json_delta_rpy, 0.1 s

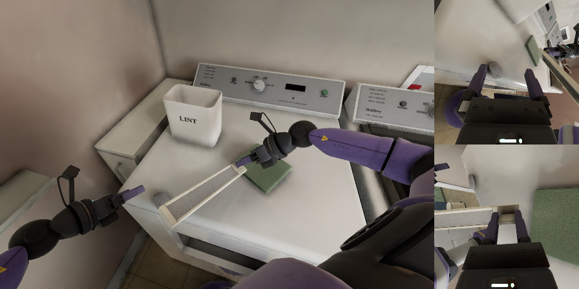R 332 -251 1052, 41 58 -71, 37 -81 -45, 27. L 387 53 1046, 37 -83 -41, -52 -56 65, 68. Camera 93 -39 1458, 60 -32 -73, -47 -88 0

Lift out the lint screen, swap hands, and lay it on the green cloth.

{"right": {"position": {"x": 6.1, "y": -17.8, "z": 0.0}, "rotation": {"roll": -4.2, "pitch": 0.4, "yaw": -0.1}, "grip": 0.00}, "left": {"position": {"x": -4.9, "y": -21.6, "z": 7.4}, "rotation": {"roll": 1.9, "pitch": -0.1, "yaw": -3.0}}}
